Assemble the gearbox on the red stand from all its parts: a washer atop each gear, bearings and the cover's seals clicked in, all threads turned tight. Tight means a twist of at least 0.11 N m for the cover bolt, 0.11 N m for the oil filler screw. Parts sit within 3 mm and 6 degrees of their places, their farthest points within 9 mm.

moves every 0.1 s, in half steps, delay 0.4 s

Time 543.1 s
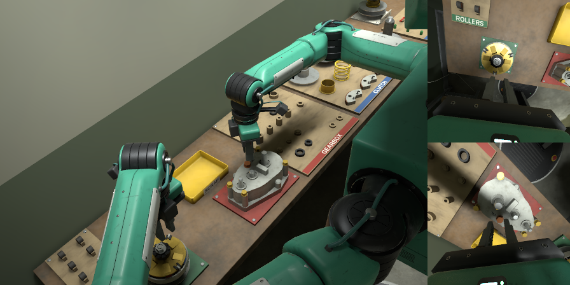C542 R506689450499600500522500402024e574645514 L456677375500600500567500574019e458629283

R591520561499418497500
R589526557500418500500
R588536556500418500500
R586542555500422500500
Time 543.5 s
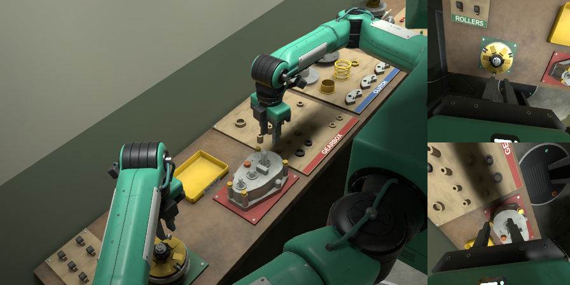C542 R522688461499600500561501421040e589644522 L456677376500600500567500574019e458629283

R575554550500428500500
R561562541500436500500e584506501
R541562525500452500500e554510498
R521550512500468500500
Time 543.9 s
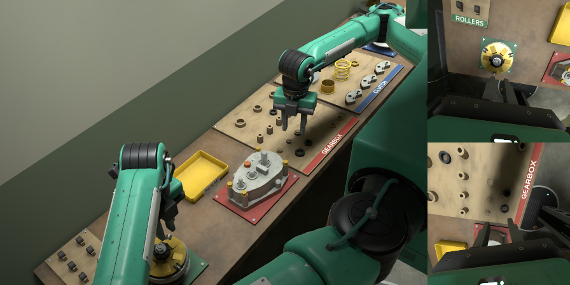C542 R540695473499600500595501467040e613645528 L456677376500600500567500574019e458630283

R509530504500484500500
R502512501
hold
R501498498
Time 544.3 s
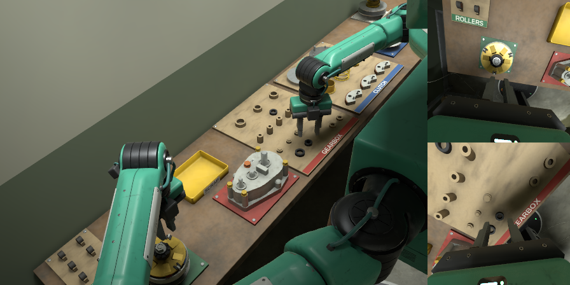C542 R551707481499600500600501508040e631647528 L457677376500600500567500574019e458630283

hold
hold
hold
R501498498
hold
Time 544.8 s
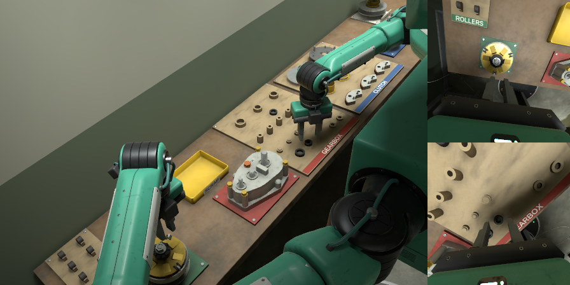C542 R551710481499600500599501512040e632649528 L456677376500600500567500574019e458630283

hold
R501500498
R501510498
R501520498501500498500
R503524499
R503520499502500501470
R503512499
hold
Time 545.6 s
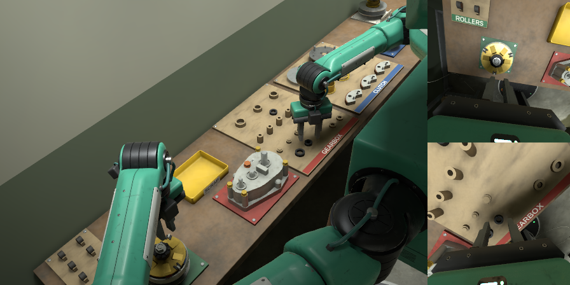C542 R551711481499600500599501512040e632649528 L456677376500600500567500574019e458630283

hold
hold
hold
R501494498500498500500
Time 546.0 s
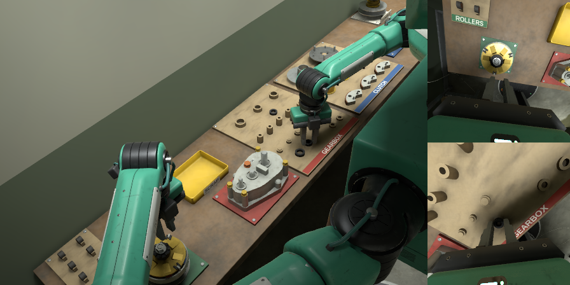C542 R551715481500600501599500512023e632651528 L456677376500600500567500574019e458630283

R499472497500496500500
R491446489500492500500
R476424474500486500500
R458420458500482500500
R443426445500478500500
R434440437500476500500
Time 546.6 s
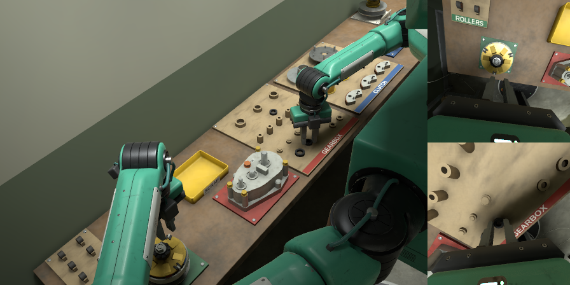C542 R551713481500600501599500513023e631650528 L456677376500600500567500574019e458630283

R429450431500474500500
R427460425500474500500
R426468424500474500500
R423474424500474500500
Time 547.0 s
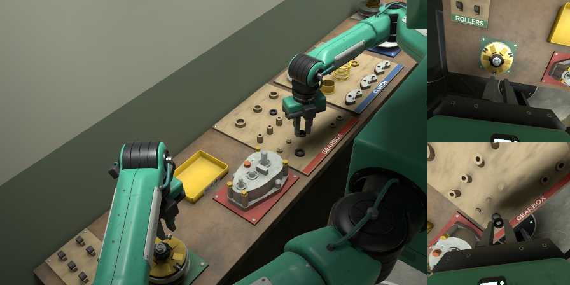C542 R543698473500600501597500525023e618645528 L457677376500600500567500574019e458630283

R423480424499474502500
R424486423499474502500
R424490423499474502500
R423496424499476502500
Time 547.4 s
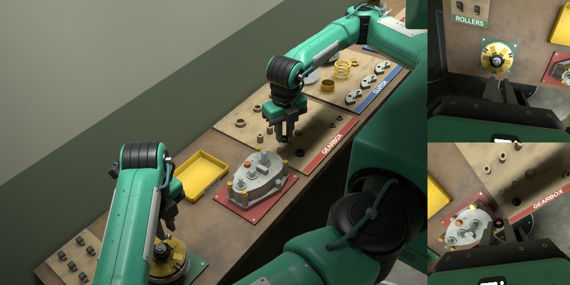C542 R527689458500600501590499543023e593643523 L456677376500600500567500574019e458630283

R429506431501480503500
R442516442501484503500
R463524461499490502500
R481524478499494502500
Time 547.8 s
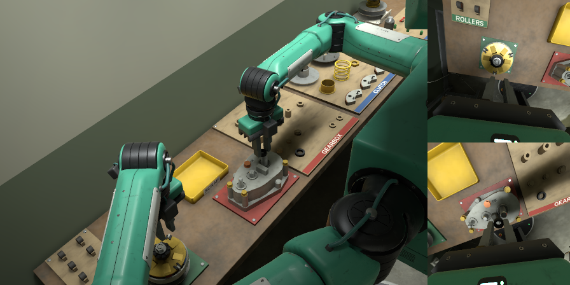C542 R511686442501600500581499559023e570641512 L456677376500600500567500574019e458630283

hold
R501502498
R503498499500500500500
hold
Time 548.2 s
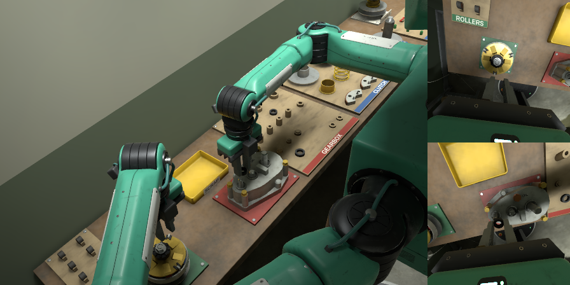C542 R498689429500600500573500568023e557642501 L456677375500600500567500574019e458630283

hold
hold
R503504502
R502510504
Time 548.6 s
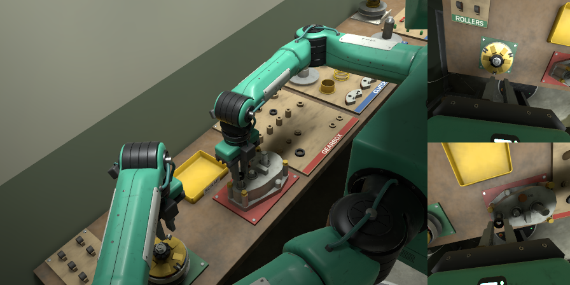C542 R497691428500600500572500569023e556643500 L456677376500600500567500574019e458630283

R503512502
R502512501
R503516499
R503524499
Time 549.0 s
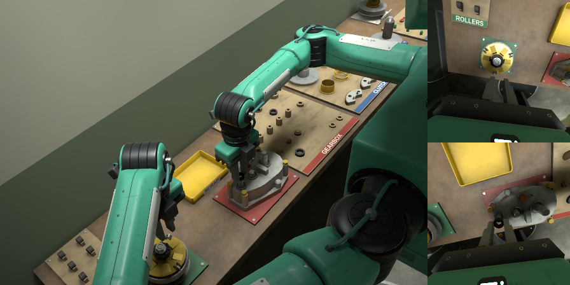C542 R497691428500600500572500569023e556643500 L456677376500600500567500574019e458630283

R504530501
R503532502
R502528501
R502522501
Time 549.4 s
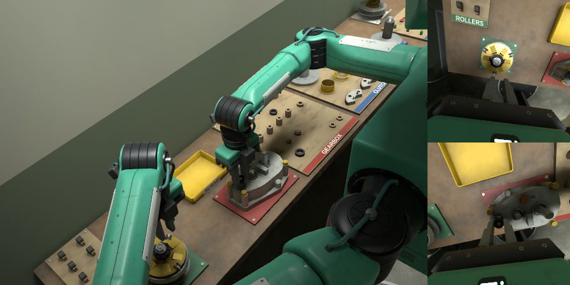C542 R497695428500600500572500569023e556645500 L456677376500600500567500574019e458630283

hold
hold
R502510501
R502502501500500500510
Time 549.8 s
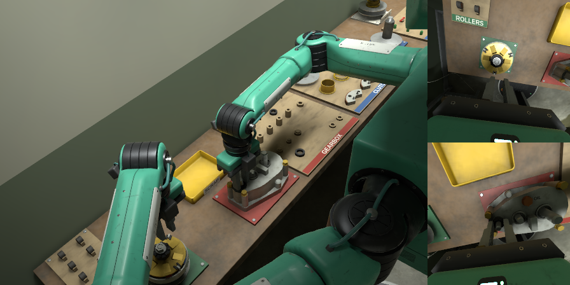C542 R497700428500600500572500569023e557648500 L457677375500600500567500574019e458630283

R502502501500500500509
R503498499
hold
R504490498
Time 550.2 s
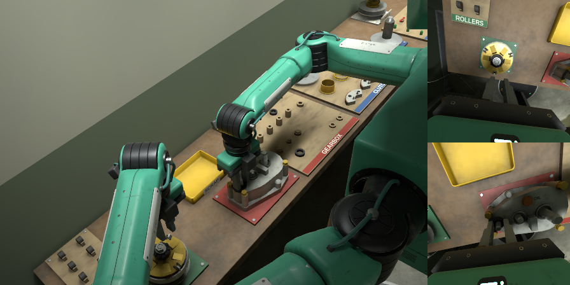C542 R497700429500600500572500569023e557648500 L456677376500600500567500574019e458630283

R503472499
R504450505
R512444529
R522454558
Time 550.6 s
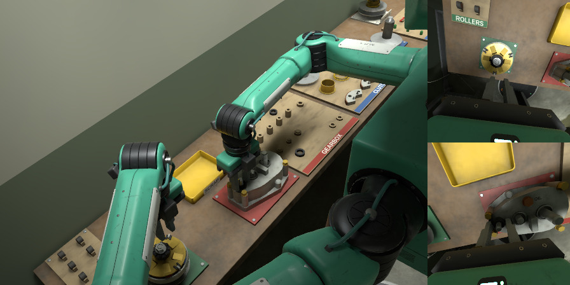C542 R497700429500600500572500569032e557648500 L456677376500600500567500574019e458630283

R531472586
R536486601500498500500
R537498607
R538502605500498500512
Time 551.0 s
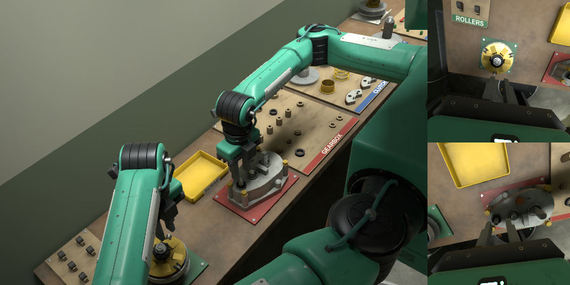C542 R498691432500600501572500569032e558643502 L456677375500600500567500574019e458630283

R538506605
R538508605
R537512607
R538514605500498500500
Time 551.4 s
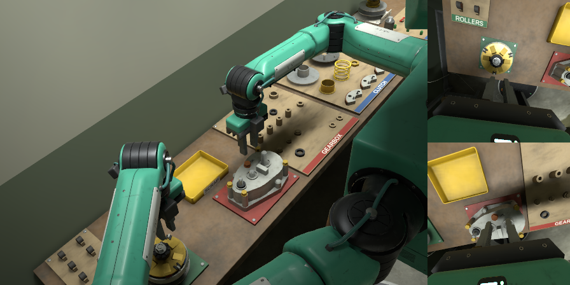C542 R505689453499600500572500570032e572641514 L456677376500600500567500574019e458630283

R538516605
R538518605
R538522605
R536524604500498500500
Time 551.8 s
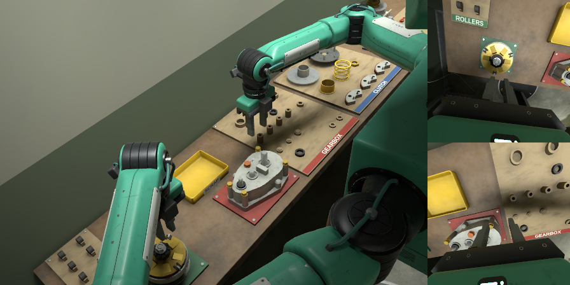C542 R512691475499600500571500570044e590642523 L456677376500600500567500574019e458630283

R536528601
R534534600
R532540589
R529544579
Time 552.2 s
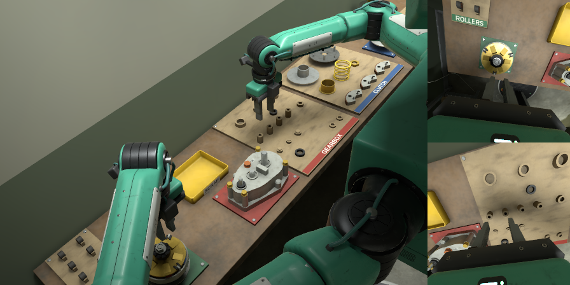C542 R520695497499600500570501571044e607643527 L456677376500600500567500574019e458630283

R520546552
R512540529
R505524511502498501500
hold
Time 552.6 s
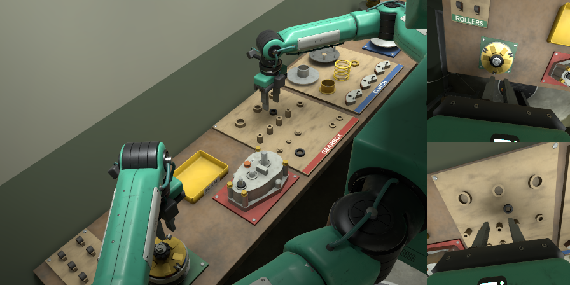C542 R527703517500600499570501572044e619645528 L456677376500600500567500574019e458630283

hold
hold
R501500498
R501510498
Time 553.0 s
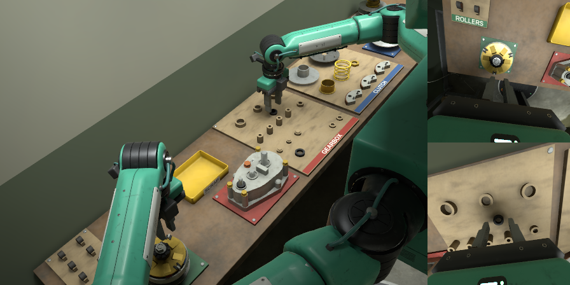C542 R529710523500600500569500572044e622647528 L456677376500600500567500574019e458630283

R499522497
R501524498
R501520498501500498469
hold
R501502498
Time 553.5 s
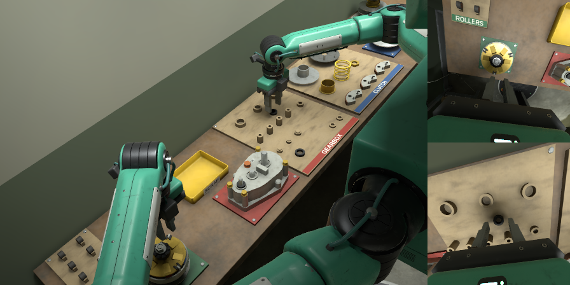C542 R529711523499600500569500572044e622648528 L456677376500600500567500574019e458630283

R503500499
hold
hold
R502478494500506500500
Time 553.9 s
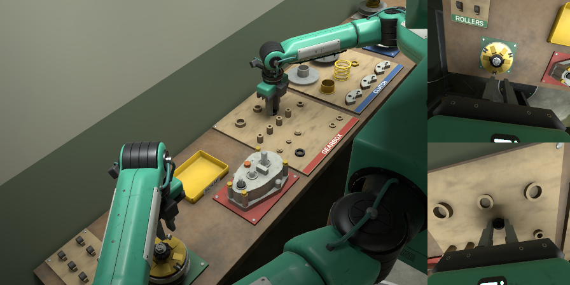C542 R528715522500600500569500572026e621649528 L456677376500600500567500574019e458630283

R498454484500512500500
R491434460500522500500
R482430433500532500500
R477436412500540500500
R475446404500542500500
R475452401500546500500
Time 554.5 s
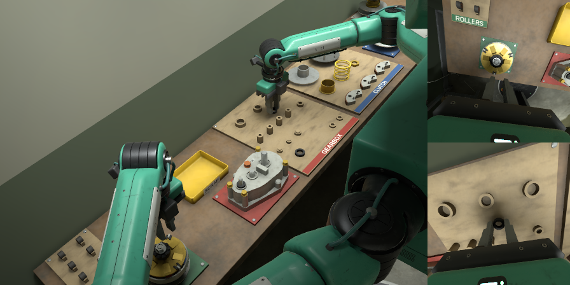C542 R528709520500600500573500568025e621647528 L456677376500600500567500574019e458630283

R474458398500548500500
R472464397500550500500
R474468396499550502500
R474472396499550502500e425494479
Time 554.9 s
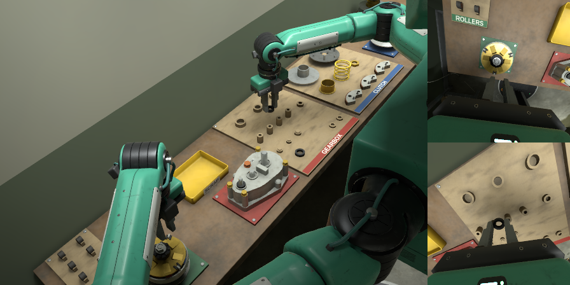C542 R524698505500600501588500548025e614645528 L456677376500600500567500574019e458630283

R472476395500550500500e420494475
R473480393500550500500e416494470
R473486393500548500500
R472490395500546500500
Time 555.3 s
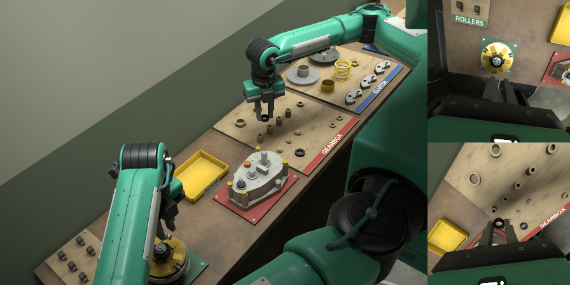C542 R518690484500600501599500515025e601644525 L456677376500600500567500574019e458630283

R474498396499544502500
R477512405499540502500
R481522420499532502500
R488532446500524500500
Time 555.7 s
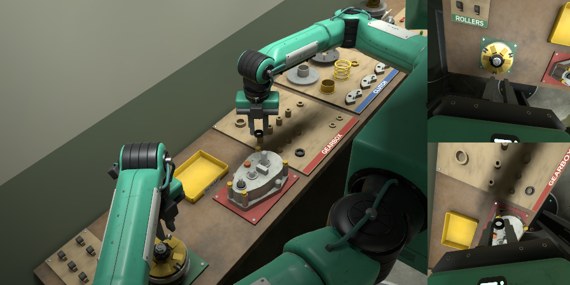C542 R511686461500600501598500480025e583643519 L456677376500600500567500574019e458630283

R496534471499516502500
R501524488
hold
R502500501500500500500
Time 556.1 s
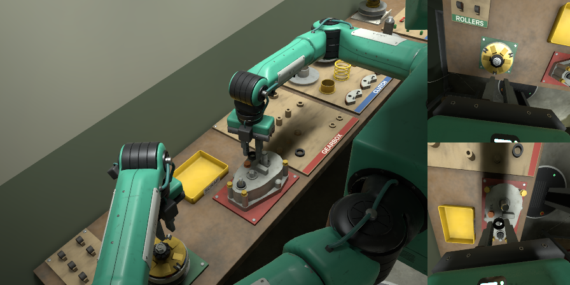C542 R505689440500600501587500452025e566646508 L456677375500600500567500574019e458630283

hold
hold
hold
hold
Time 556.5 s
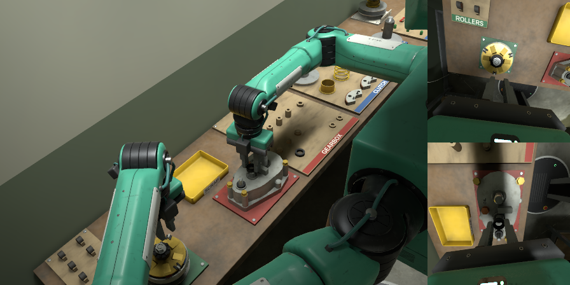C542 R505694437500600500585501447025e566648508 L456677376500600500567500574019e458630283

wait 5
R504504501
R506510502
R504512501
R503514499
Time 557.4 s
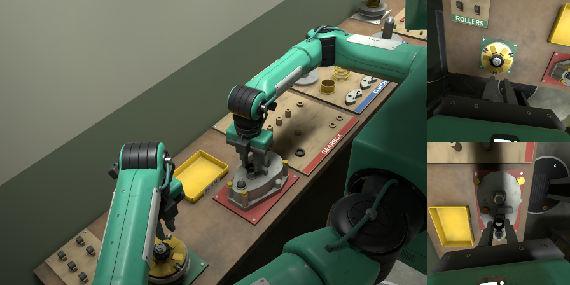C542 R504694438500600500585500447025e565648508 L456677376500600500567500574019e458630283

R504520498
R504526498
R504526501
R503520499
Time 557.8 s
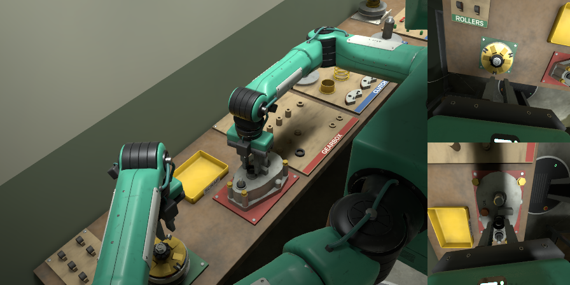C542 R505696438500600500585500447025e566649508 L456677376500600500567500574019e458630283

R503518499
hold
hold
hold
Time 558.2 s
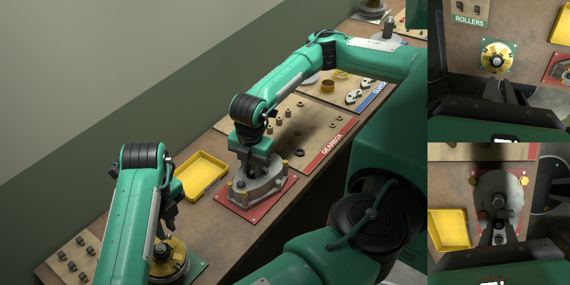C542 R505700438499600501585501447025e566651507 L456677376500600500567500574019e458630283

R503508499
R503502499498500499510
R503500499498500499509
hold
hold
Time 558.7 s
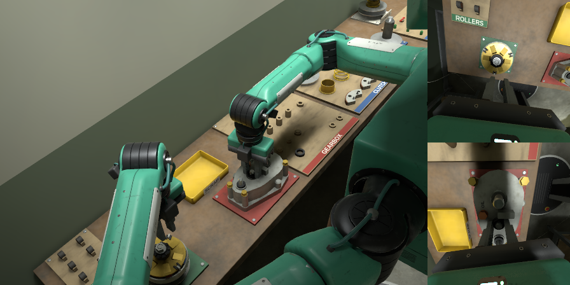C542 R505700438499600501585501447025e566652507 L457677375500600500567500574019e458630283

R504494498
R503480499
R503464502
R511448509500494500500
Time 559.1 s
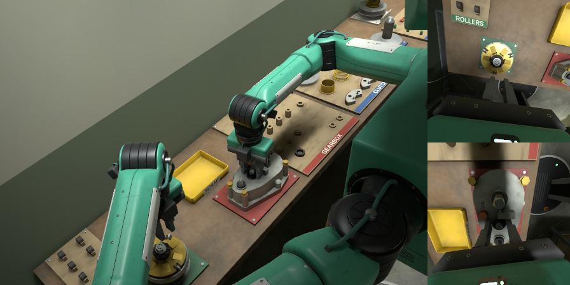C542 R505701438500600500585500447034e566652507 L456677376500600500567500574019e458630283

R522440517500486500500
R545450537500478500500
R569466556500472500512
R581490566500468500500
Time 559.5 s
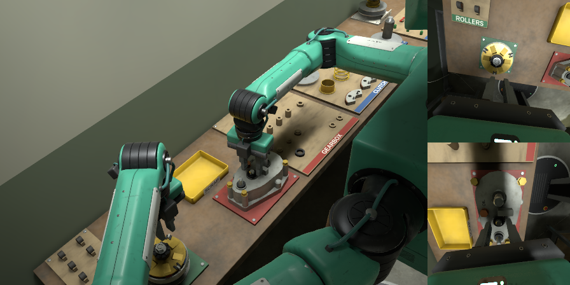C542 R505696438500600500585500447034e566650508 L456677376500600500567500574019e458630283

R581506569500466500500
R578522564500464500500
R574532562500464500500
R573542561500466500500
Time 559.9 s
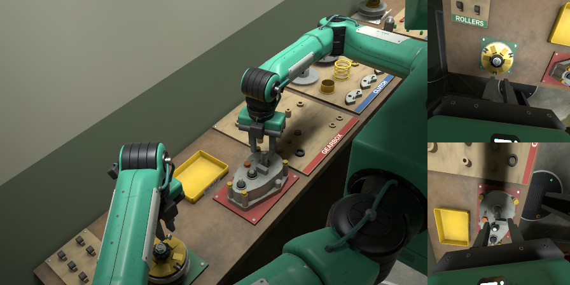C542 R515687446500600500593500462046e574645514 L456677376500600500567500574019e458630283

R570550557498466499500
R561562548498468499500
R550568541500474500500
R531560526500482500500
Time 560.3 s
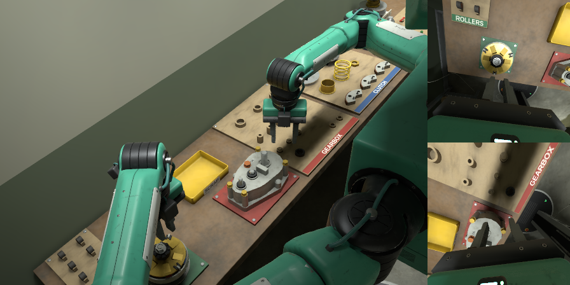C542 R531692460499600500599501487046e595646524 L456677376500600500567500574019e458630283

R517546511500488500500
R506526502
hold
hold
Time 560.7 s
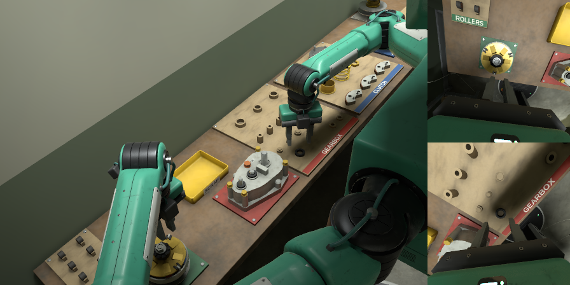C542 R542705470500600500600500508046e615651527 L457677376500600500567500574019e458630283

hold
R500504500
R500516500502498501500
R501524498
R501522498
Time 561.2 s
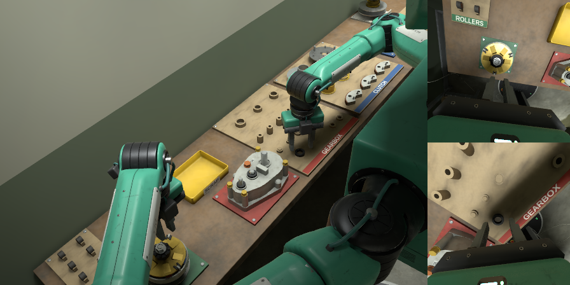C542 R543710471500600500599500512046e618653527 L456677376500600500567500574019e458630283

R501516498500502500470
hold
R503500499500500500500
hold
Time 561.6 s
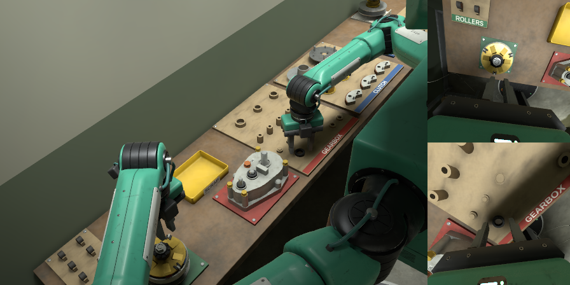C542 R543714471499600500599500513046e618655527 L456677376500600500567500574019e458630283

hold
hold
R500488500
R498466499
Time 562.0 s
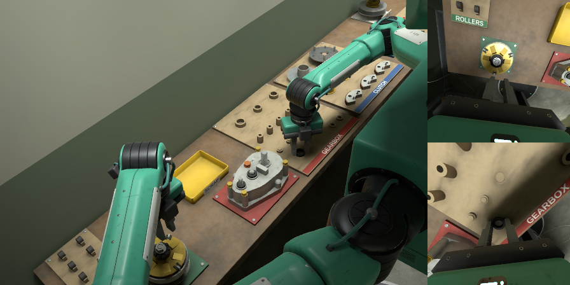C542 R543715471500600500599500512028e618656526 L456677376500600500567500574019e458630283

R491440492
R477418480500502500500
R462412467
R447418457501502498500
R435430449501502498500
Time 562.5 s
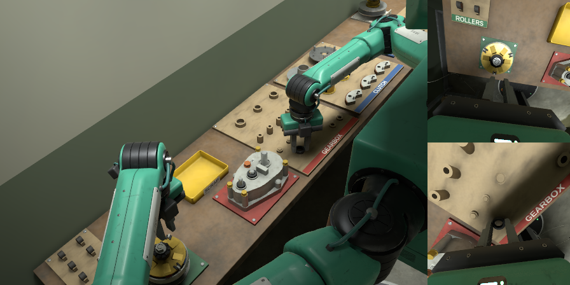C542 R542711470499600500599500512028e617655527 L456677376500600500567500574019e458630283

R428442442500504500500
R426454441
R430468443
R443488452
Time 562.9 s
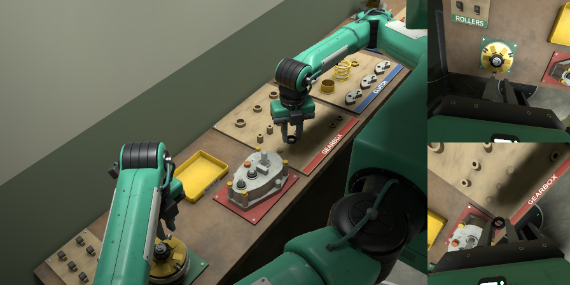C542 R533694463500600501599500511028e605648526 L456677376500600500567500574019e458630283

R463506468501502503500
R482512483
R496508495
hold
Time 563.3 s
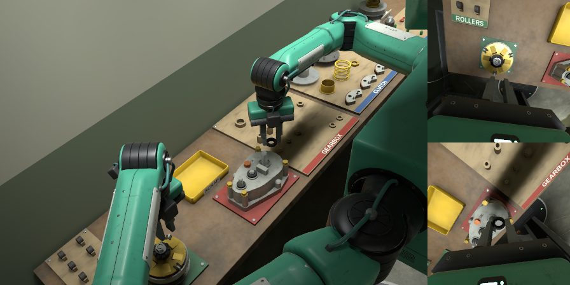C542 R518685451500600500600500509028e583644519 L456677376500600500567500574019e458630283

hold
hold
hold
R503498499
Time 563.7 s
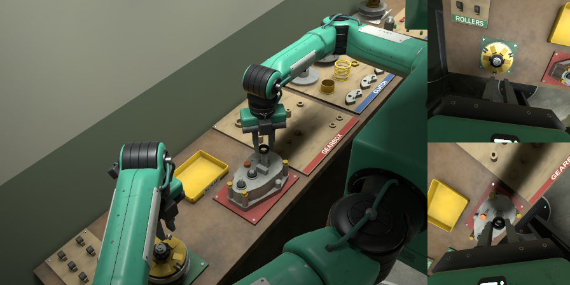C542 R514687448499600501600501508028e577645516 L456677376500600500567500574019e458630283

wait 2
R503506499
R504512501498500499500
R504516501
R503516499
R503524499
R503532499
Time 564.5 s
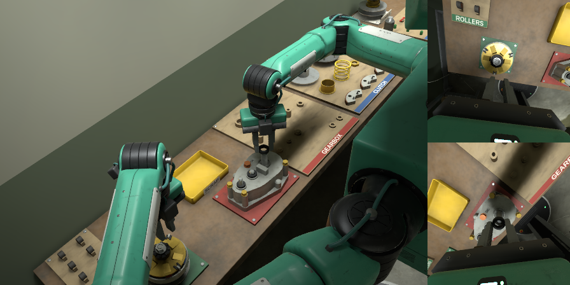C542 R514688448499600501600501508028e577645516 L456677376500600500567500574019e458630283

R503542499
R503544499
R503538499
R503526499
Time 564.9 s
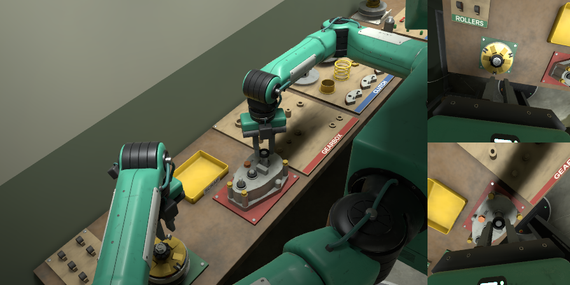C542 R514692448500600500600500508028e577647516 L456677376500600500567500574019e458630283

R503518499
hold
hold
hold
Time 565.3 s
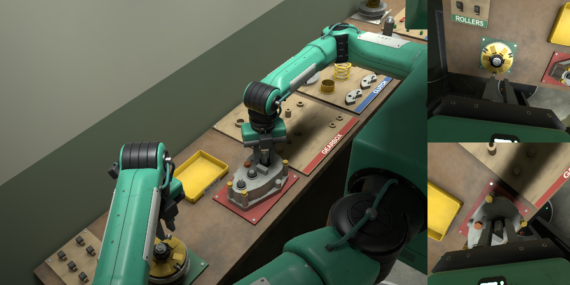C542 R514700448500600500600500508028e578652515 L456677376500600500567500574019e458630283

R503510499
R503502499500500500510
R503500499500500500509
hold
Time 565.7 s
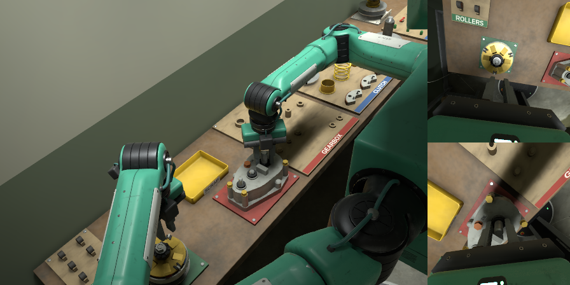C542 R514700448500600500600500508028e578652515 L457677375500600500567500574019e458630283

hold
hold
R503490502
R502482501
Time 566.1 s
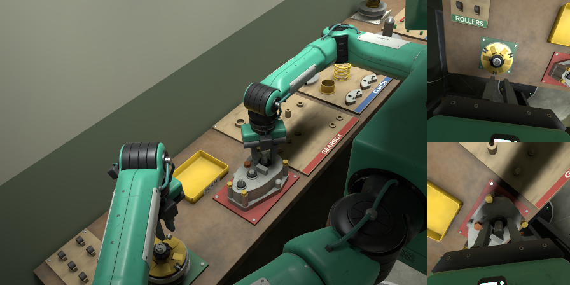C542 R514700448500600500600500508037e578652515 L456677376500600500567500574019e458630283

R502486501
hold
hold
R502498501500500500485
